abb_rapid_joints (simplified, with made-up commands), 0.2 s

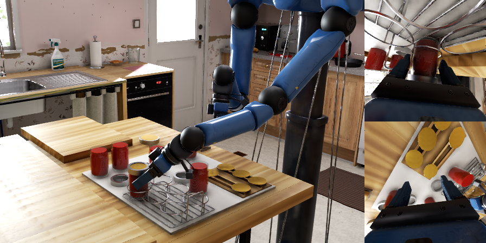R joints -31 3 125 0 -113 71, 412 -19 146, 22 13 -97, 62 74 24, 77. L joints -11 42 40 39 -50 -59, 749 -21 73, 45 -58 -68, 79 62 0, 74. Torso joints 835. Base. Camera 1476 1027 669, -62 -72 -30, -76 65 1
T_ROB_R: MoveAbsJ [-30.8,3.0,125.3,-0.2,-113.3,71.4], v10, fine, tool0;
T_ROB_R: g_MoveTo 76.9;
T_ROB_L: MoveAbsJ [-10.7,41.6,40.1,39.3,-49.7,-58.8], v10, fine, tool0;
T_ROB_L: g_MoveTo 73.6;
Set_torso [835.3];
Set_base [0.0,0.0,0.0];

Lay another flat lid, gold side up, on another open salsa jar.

T_ROB_R: MoveAbsJ [-34.1,4.4,122.3,-1.0,-113.1,62.9], v150, fine, tool0;
T_ROB_R: g_MoveTo 71.9;
T_ROB_L: MoveAbsJ [-9.2,35.7,55.3,36.0,-58.1,-53.3], v400, fine, tool0;
T_ROB_L: g_MoveTo 76.6;
Set_base [0.1,0.2,0.0];
